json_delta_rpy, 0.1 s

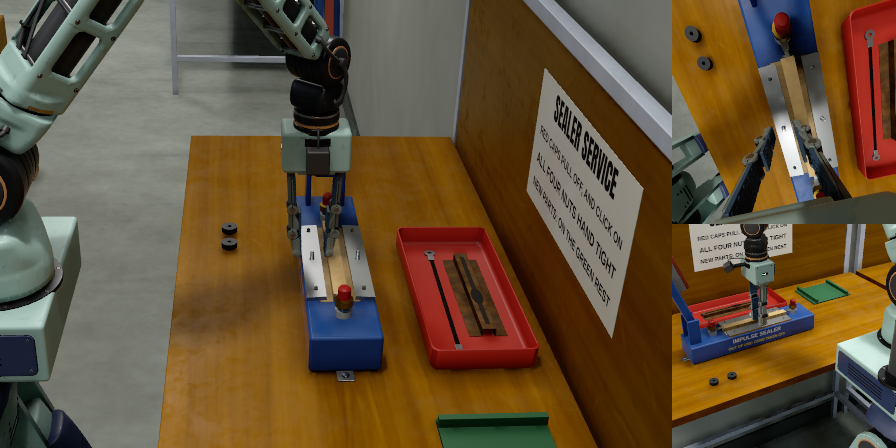R 428 207 98, 0 -1 -100, 100 1 0, 33. Base. Camera 324 -1057 806, 9 88 -47, 100 -9 4

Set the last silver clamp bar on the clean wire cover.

{"arm": {"position": {"x": -6.0, "y": 10.0, "z": 3.9}, "rotation": {"roll": 0.0, "pitch": 0.0, "yaw": 3.2}, "grip": 0.25}}
